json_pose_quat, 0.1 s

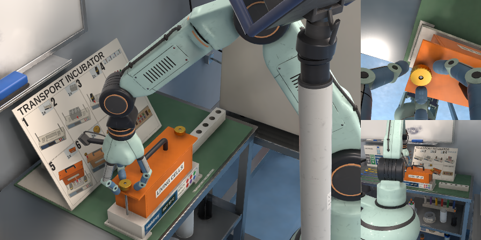R 382 249 942, 0 0 -100, -1 -100 0, 38, tips 0 -27 147, 24 13 146, -23 14 146. Base. Camera -389 910 1884, 54 -59 -60, -74 -67 0
{"arm": {"position": [0.382, 0.249, 0.942], "rotation": [0.001, -1.000, 0.005, -0.001], "gripper": 0.038, "thumb": [0.000, -0.027, 0.147], "index": [0.024, 0.013, 0.146], "middle": [-0.023, 0.014, 0.146]}, "base": [0.000, 0.000, 0.000]}

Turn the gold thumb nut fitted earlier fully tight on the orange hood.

{"arm": {"position": [0.382, 0.249, 0.948], "middle": [-0.023, 0.013, 0.146]}}
